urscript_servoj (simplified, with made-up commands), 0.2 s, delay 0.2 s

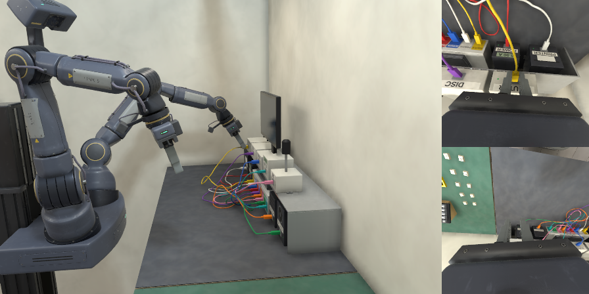R joints -104 17 -122 103 5 65 -34, 396 -307 274, 30 6 -95, -21 98 0, 20. L joints 11 38 -12 62 1 45 -24, 664 421 161, 51 0 -86, 0 100 0, 14. Torso joints 455. Base. Camera 448 -1214 521, 7 97 -22, 100 -8 -4
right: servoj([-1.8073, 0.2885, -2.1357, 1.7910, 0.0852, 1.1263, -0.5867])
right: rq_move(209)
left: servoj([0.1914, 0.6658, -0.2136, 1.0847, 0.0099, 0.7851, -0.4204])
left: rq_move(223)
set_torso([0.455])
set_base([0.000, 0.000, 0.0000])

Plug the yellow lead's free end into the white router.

right: servoj([-1.8024, 0.2837, -2.1268, 1.7881, 0.0802, 1.1260, -0.5812])
left: servoj([0.1918, 0.6976, -0.2110, 1.0379, 0.0128, 0.7924, -0.4151])
left: rq_move(255)
set_base([0.000, 0.000, 0.0002])
